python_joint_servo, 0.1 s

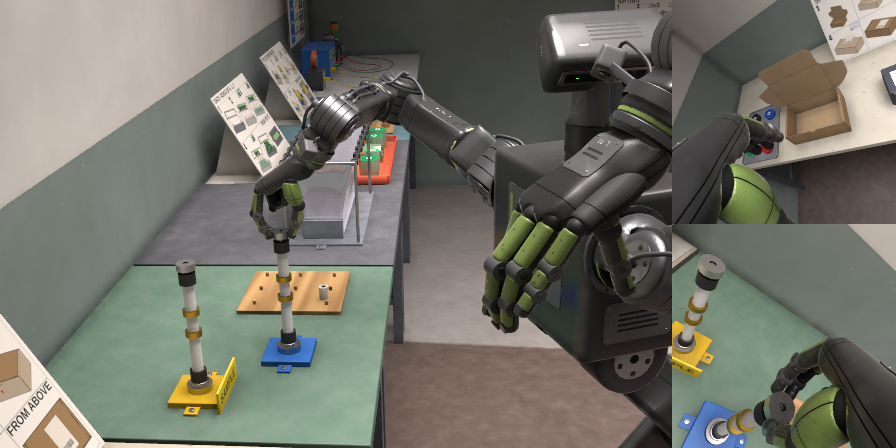R joints 139 71 -120 128 76 -89 83, 411 -321 246, 0 1 -100, 87 -49 0, 24, tips 16 26 124, 24 65 125, 6 66 125, -10 43 56, -22 42 51. L joints 25 116 14 92 116 -90 8, 327 462 457, 0 0 -100, -100 0 0, 96, tips 15 12 123, 21 -106 124, 4 -106 125, -13 -107 122, -28 -104 102. Torso joints 351. Base. Camera 657 1010 757, -24 -91 -35, -96 27 -5
right.servo_j([2.423, 1.233, -2.095, 2.240, 1.318, -1.549, 1.449])
right.gripper.move(0.024)
right.move_thumb(0.016, 0.026, 0.124)
right.move_index(0.024, 0.065, 0.125)
right.move_middle(0.006, 0.066, 0.125)
right.move_ring(-0.010, 0.043, 0.056)
right.move_little(-0.022, 0.042, 0.051)
left.servo_j([0.442, 2.031, 0.252, 1.612, 2.022, -1.576, 0.148])
left.gripper.move(0.096)
left.move_thumb(0.015, 0.012, 0.123)
left.move_index(0.021, -0.106, 0.124)
left.move_middle(0.004, -0.106, 0.125)
left.move_ring(-0.013, -0.107, 0.122)
left.move_little(-0.028, -0.104, 0.102)
torso.move(0.351)
base.move(0.000, 0.000, 0.000)

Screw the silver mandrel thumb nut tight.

right.servo_j([2.424, 1.240, -2.093, 2.237, 1.322, -1.544, 1.421])
right.gripper.move(0.009)
right.move_thumb(0.016, 0.044, 0.119)
right.move_index(0.022, 0.057, 0.123)
right.move_middle(0.006, 0.058, 0.122)
right.move_ring(-0.010, 0.043, 0.055)
right.move_little(-0.021, 0.041, 0.051)
